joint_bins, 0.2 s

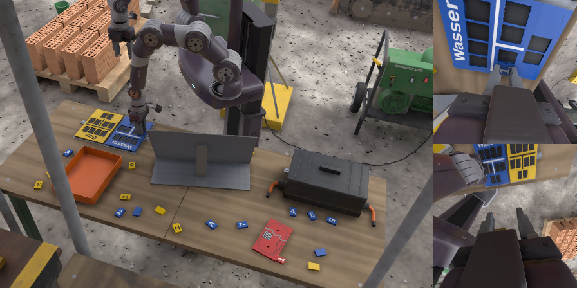R joints -11 6 9 113 0 52 -39, 383 -130 349, 0 0 -100, 77 -64 0, 50. L joints -31 46 33 90 0 12 -11, 375 1 35, -1 1 -100, -67 -75 0, 24. Torso joints 837. Base. Camera 678 1357 1270, -32 -64 -69, -91 41 5

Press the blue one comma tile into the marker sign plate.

128 128 128 128 128 128 128 136 128 134 128 124 128 126 128 65 128 128 128 128
